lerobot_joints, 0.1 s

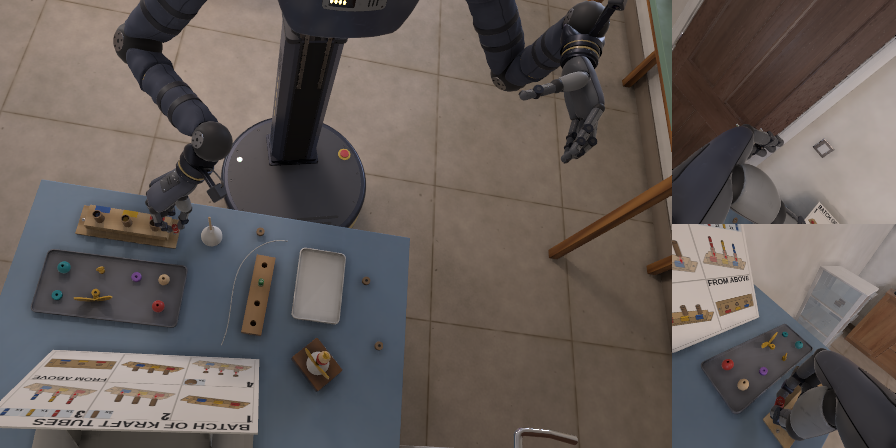R joints -5 36 -12 122 -6 -99 104, 427 -369 136, 27 5 -96, 20 -98 0, 1, tips 15 36 124, 16 59 125, 6 45 65, -10 42 57, -22 41 52. L joints 14 32 28 142 63 -76 89, 456 249 535, 48 -87 -12, -87 -48 5, 96, tips 15 12 123, 21 -106 124, 4 -106 125, -13 -107 122, -28 -104 102. Torso joints 827. Camera 849 -274 1194, -35 21 -92, 14 98 17
{"right_j1.pos": -4.8, "right_j2.pos": 35.8, "right_j3.pos": -12.5, "right_j4.pos": 122.1, "right_j5.pos": -5.7, "right_j6.pos": -99.3, "right_j7.pos": 103.5, "right_grip.pos": 1, "right_thumb_x.pos": 15.4, "right_thumb_y.pos": 36.0, "right_thumb_z.pos": 124.2, "right_index_x.pos": 16.0, "right_index_y.pos": 58.6, "right_index_z.pos": 125.2, "right_middle_x.pos": 6.4, "right_middle_y.pos": 44.7, "right_middle_z.pos": 64.7, "right_ring_x.pos": -10.3, "right_ring_y.pos": 41.7, "right_ring_z.pos": 57.5, "right_little_x.pos": -21.6, "right_little_y.pos": 41.1, "right_little_z.pos": 52.3, "left_j1.pos": 13.9, "left_j2.pos": 31.9, "left_j3.pos": 28.4, "left_j4.pos": 141.8, "left_j5.pos": 63.0, "left_j6.pos": -75.6, "left_j7.pos": 88.9, "left_grip.pos": 100, "left_thumb_x.pos": 15.0, "left_thumb_y.pos": 12.0, "left_thumb_z.pos": 123.1, "left_index_x.pos": 21.1, "left_index_y.pos": -105.6, "left_index_z.pos": 124.2, "left_middle_x.pos": 4.0, "left_middle_y.pos": -106.2, "left_middle_z.pos": 125.3, "left_ring_x.pos": -12.6, "left_ring_y.pos": -106.9, "left_ring_z.pos": 121.5, "left_little_x.pos": -28.2, "left_little_y.pos": -104.4, "left_little_z.pos": 102.2, "t1.pos": 827.5}

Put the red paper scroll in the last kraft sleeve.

{"right_j1.pos": -13.0, "right_j2.pos": 39.4, "right_j3.pos": -6.0, "right_j4.pos": 123.8, "right_j5.pos": -2.4, "right_j6.pos": -96.4, "right_j7.pos": 103.5, "right_grip.pos": 0, "right_thumb_x.pos": 16.2, "right_thumb_y.pos": 43.4, "right_thumb_z.pos": 122.2, "right_index_x.pos": 16.9, "right_index_y.pos": 52.1, "right_index_z.pos": 123.0, "right_middle_x.pos": 6.4, "right_middle_y.pos": 44.8, "right_middle_z.pos": 64.6, "right_ring_x.pos": -10.7, "right_ring_y.pos": 42.0, "right_ring_z.pos": 57.1, "right_little_x.pos": -21.3, "right_little_y.pos": 41.1, "right_little_z.pos": 52.2, "left_j1.pos": 13.9, "left_j2.pos": 31.9, "left_j3.pos": 28.4, "left_j4.pos": 141.7, "left_j5.pos": 63.0, "left_j6.pos": -75.6, "left_j7.pos": 88.9, "left_grip.pos": 100, "left_thumb_x.pos": 15.0, "left_thumb_y.pos": 12.0, "left_thumb_z.pos": 123.1, "left_index_x.pos": 21.1, "left_index_y.pos": -105.6, "left_index_z.pos": 124.2, "left_middle_x.pos": 4.0, "left_middle_y.pos": -106.2, "left_middle_z.pos": 125.3, "left_ring_x.pos": -12.6, "left_ring_y.pos": -106.9, "left_ring_z.pos": 121.5, "left_little_x.pos": -28.2, "left_little_y.pos": -104.4, "left_little_z.pos": 102.2, "t1.pos": 827.5}
